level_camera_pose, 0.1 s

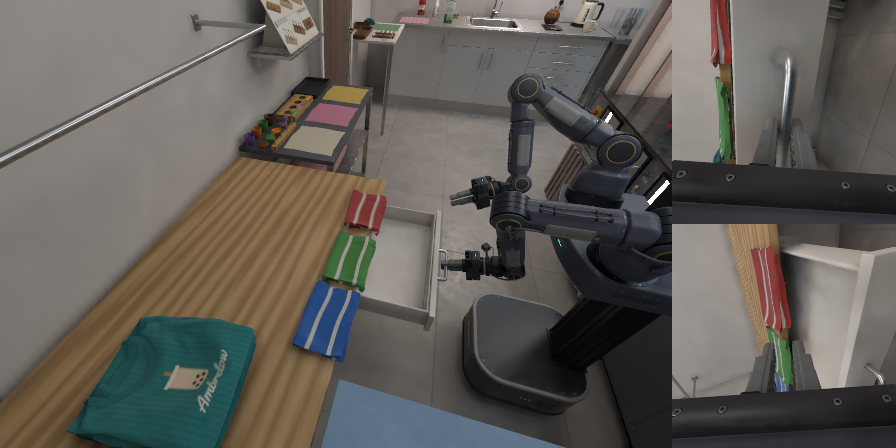R 445 741 900, -93 37 3, 36 93 -11, 18. L 404 903 720, -91 31 27, 29 95 -8, 12. Base. Camera 1650, 0 69 72, 100 0 0
R611685475407537503536593489018 L601726430409531527529595492012 B500500500

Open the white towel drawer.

L605726429409531527530595491008
